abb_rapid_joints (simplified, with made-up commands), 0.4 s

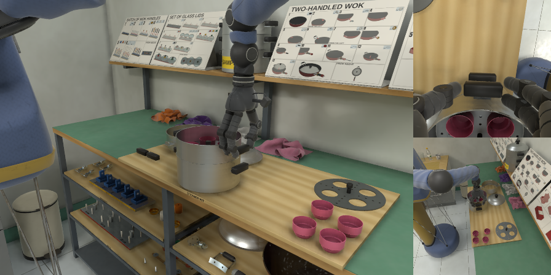R joints 113 45 -123 121 -68 5 -19, 648 -263 164, 0 0 -100, -100 -1 0, 66, tips 0 -45 176, 15 44 178, -15 44 178. Torso joints 786. Camera -44 -806 473, 68 67 -31, 70 -71 0
MoveAbsJ [112.7,45.4,-123.4,120.8,-67.8,4.9,-19.0], v10, fine, tool0;
g_MoveTo 66.4;
Set_thumb [0.0,-45.0,176.5];
Set_index [15.2,44.2,177.9];
Set_middle [-15.2,43.5,177.8];
Set_torso [785.6];

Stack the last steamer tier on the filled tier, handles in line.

MoveAbsJ [115.1,45.0,-122.2,121.1,-69.3,7.7,-18.1], v100, fine, tool0;
g_MoveTo 78.0;
Set_thumb [0.0,-54.1,176.4];
Set_index [15.2,52.9,177.9];
Set_middle [-15.2,53.1,177.8];
